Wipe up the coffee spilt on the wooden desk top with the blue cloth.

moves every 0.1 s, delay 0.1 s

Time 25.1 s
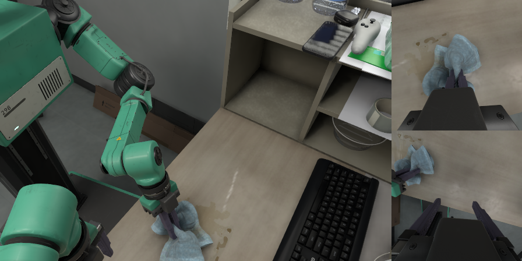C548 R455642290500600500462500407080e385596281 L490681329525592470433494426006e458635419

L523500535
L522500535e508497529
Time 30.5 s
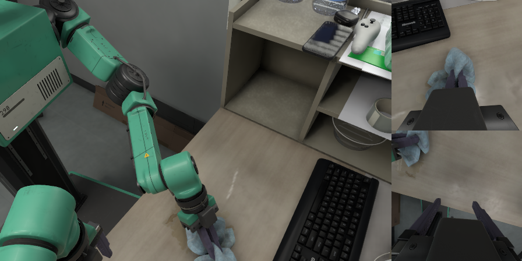C548 R455642289500600500462500407080e385596281 L514680316534584457428494431006e458628407

L518505543e513507535
R499499501 L515502540e509505532
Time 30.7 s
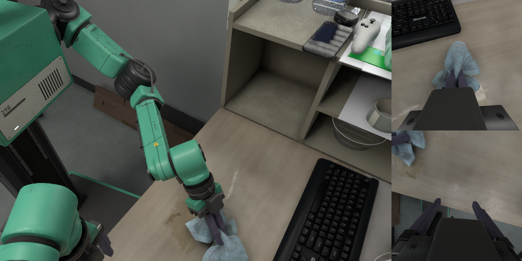C548 R455642290500600500462500407080e385596282 L518681324533584457428493431006e461630414

L506500539501499501500e506507533
L494501537502499502500
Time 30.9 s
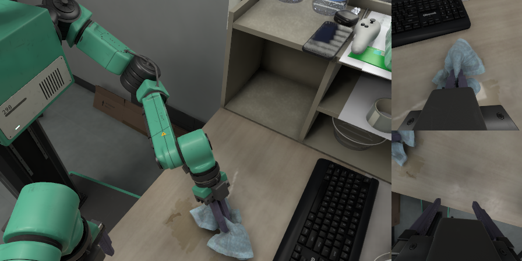C548 R455642290500600500462500407080e385596281 L520681332533584458428493431006e462631422

L479501530503499503500
R500499502 L467501522504499504500
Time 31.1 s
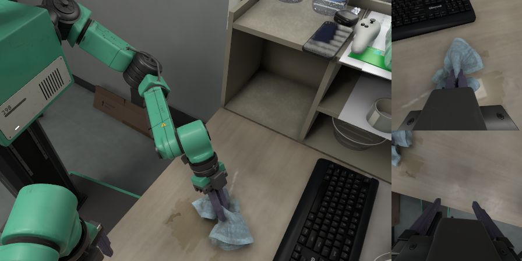C548 R455642290500600500462500407080e385596281 L517681338532585459429493430006e462633428

L461501517505498504500
L460501515505498505500
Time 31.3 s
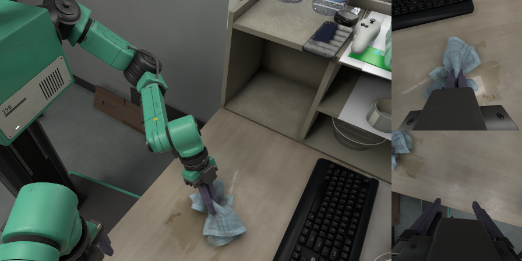C548 R455642290500600500462500407080e385596281 L509681342531587462430494429006e461636432

L460501514505499505500
L460501512505499504500
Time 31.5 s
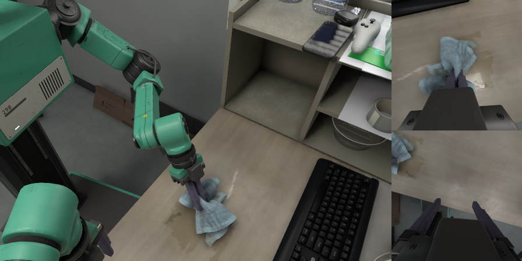C548 R455642290500600500462500407080e385596281 L501681344528590465431494428006e460637435

L461501503504499504500
L462501492503499504500e496504490
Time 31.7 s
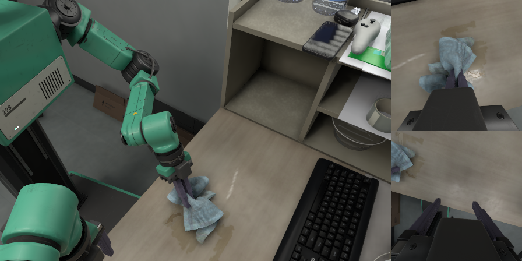C548 R455642290500600500462500407080e385596281 L492682345526591468432494427006e458639435

L468500480e497501480
L474500472
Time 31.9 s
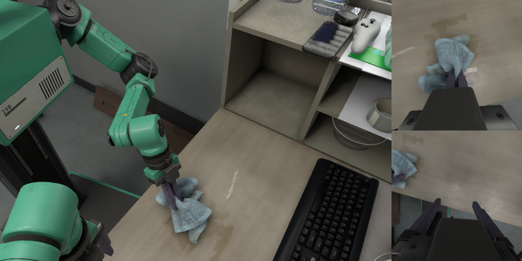C548 R455642290500600500462500407080e385596281 L485682341525592470432494427006e458639431

L477500468
L478500470
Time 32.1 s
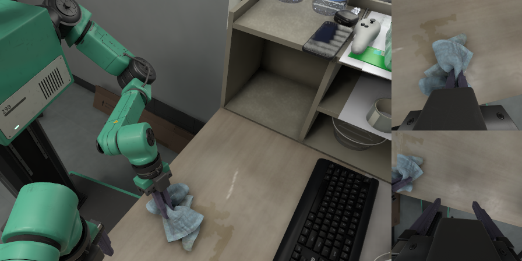C548 R455642290500600500462500407080e385596281 L481682334525592470432494427006e456639425

L481500488
L486500508
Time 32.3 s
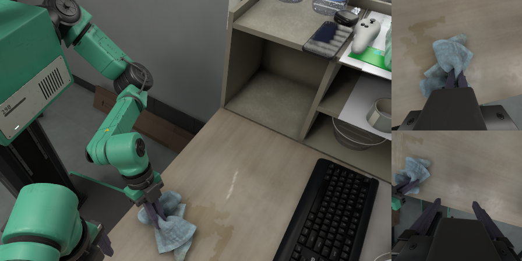C548 R455642290500600500462500407080e385596281 L476682330525592470432495427006e455640421

L499500525
L511500534
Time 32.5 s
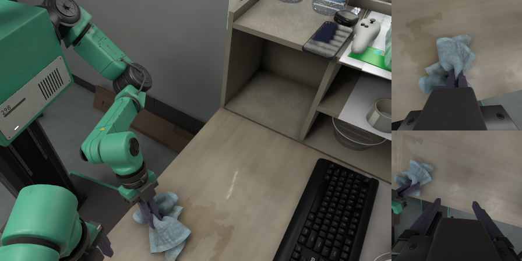C548 R455642290500600500462500407080e385596281 L475682334525592470432494427006e455641425

L518500538
R500499501 L520500538
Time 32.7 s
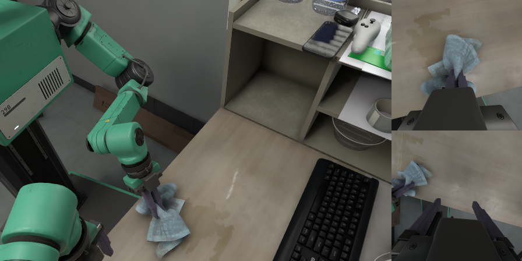C548 R455642290500600500462500407080e385596281 L479682342524592469432494427006e456641433

L520498537500499500500e505494533
L521493536500498499500
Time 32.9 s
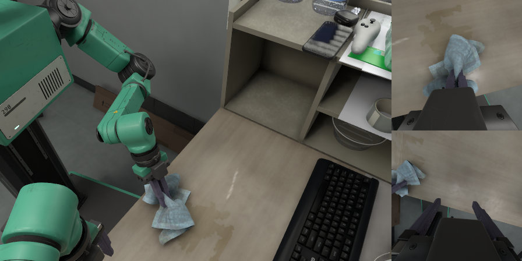C548 R455642290500600500462500407080e385596281 L483681350524592469432494427006e456640440

L525482533501496499500
L528472530501495498500
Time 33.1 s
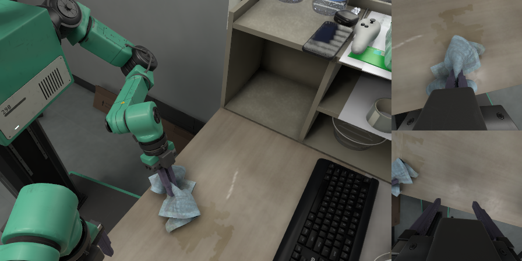C548 R455642290500600500462500407080e385596281 L488678357526592470434494425006e457638446

L530467529500494498500
L532468530500493498500
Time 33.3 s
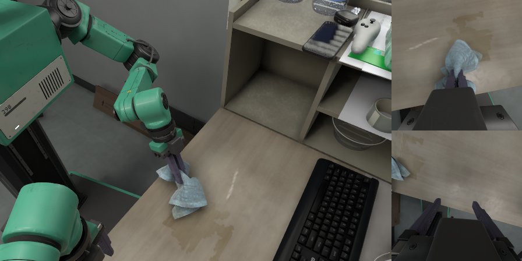C548 R455642290500600500462500407080e385596281 L495671363529591471437495422006e459636449

L533473530500493498500
L532480529500494498500
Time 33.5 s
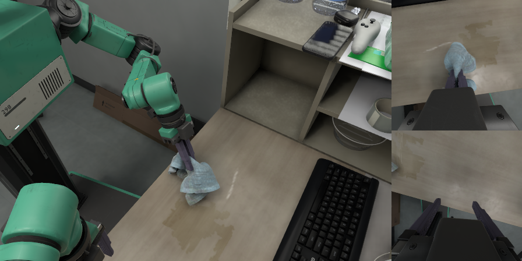C548 R455642290500600500462500407080e385596281 L502666369531591473441496419006e460633453

L524487523500496498500
L515491515500497499500
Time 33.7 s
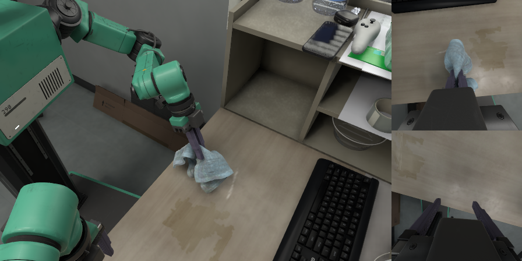C548 R455642290500600500462500407080e385596281 L508663374533590473443497418006e460631455

L506495507
L501498502
